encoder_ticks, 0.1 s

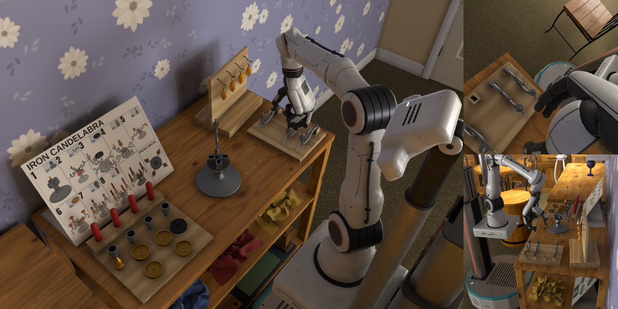R joints 31 8 97 -36 99 109, 488 -273 170, 45 10 -89, -87 -16 -46, 61, tips 22 25 177, 34 108 178, 9 107 178, -14 57 94, -30 55 85. Torso joints 381. Base. Camera -103 727 1154, 44 -53 -72, -76 -65 1
2402,2143,3153,1638,3172,3286,61,22,25,177,34,108,178,9,107,178,-14,57,94,-30,55,85,381,0,0,2048

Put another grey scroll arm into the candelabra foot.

2389,2218,3103,1462,3252,3356,42,22,34,177,34,96,178,9,95,178,-14,57,93,-30,55,85,381,0,0,2048
